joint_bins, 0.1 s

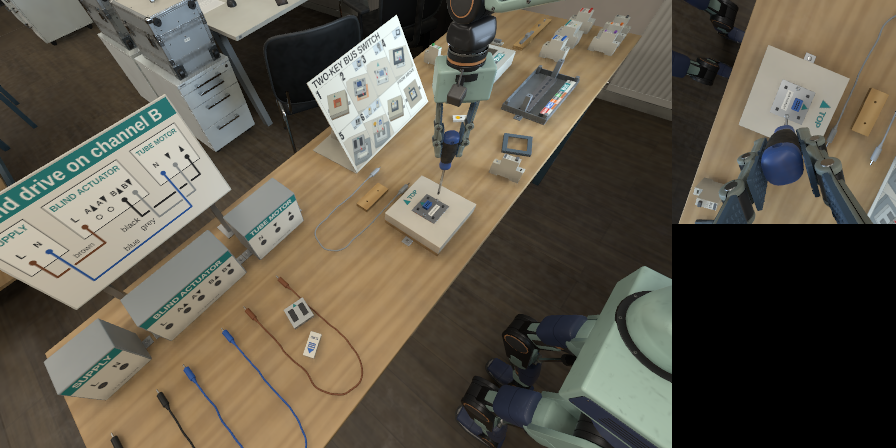R joints 7 22 -7 93 5 69 -143, 501 -93 244, -6 5 -100, 79 61 -2, 31. Torso joints 406. Base. Camera 284 413 743, 45 -34 -83, -72 -68 -12

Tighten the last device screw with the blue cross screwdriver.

128 128 128 128 128 128 128 47 128 128 128 128
